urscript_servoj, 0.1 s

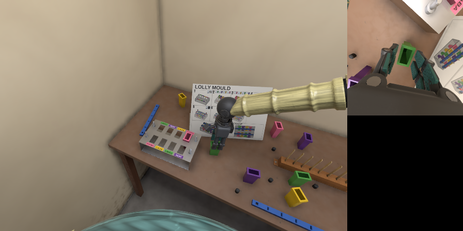R joints 107 21 53 108 98 56 -26, 660 11 105, 0 1 -100, 96 27 0, 44. Torso joints 728. Base. Camera 126 29 780, 66 26 -71, 37 -93 0
servoj([1.8653, 0.3627, 0.9213, 1.8825, 1.7018, 0.9757, -0.4570])
rq_move(155)
set_torso([0.728])
set_base([0.000, 0.000, 0.0000])

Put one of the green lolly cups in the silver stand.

servoj([1.8570, 0.3601, 0.9160, 1.8792, 1.6915, 0.9670, -0.4521])
